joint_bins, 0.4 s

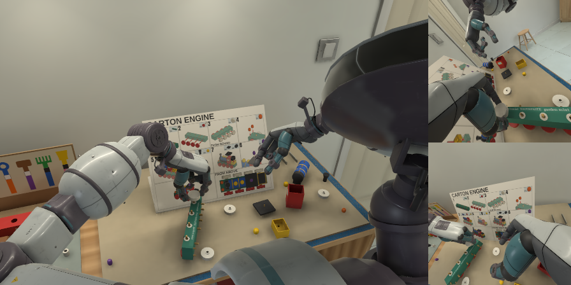R joints 89 59 -59 123 78 -61 83, 631 -83 207, -25 69 -68, 93 -2 -36, 34, tips 21 21 153, 21 95 155, 9 54 93. L joints 91 49 -64 104 96 -67 -38, 679 118 109, 0 -1 -100, -9 100 -1, 20, tips 23 -29 153, 23 -82 155, 8 -56 79. Torso joints 419. Base. Camera -66 326 822, 78 -28 -56, -33 -94 2

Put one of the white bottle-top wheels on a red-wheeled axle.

128 128 128 128 128 128 128 73 128 128 128 128 128 128 128 128 128 128 129 124 127 128 132 126 10 128 128 128 128 128 128 128 128 128 128 128 128 128
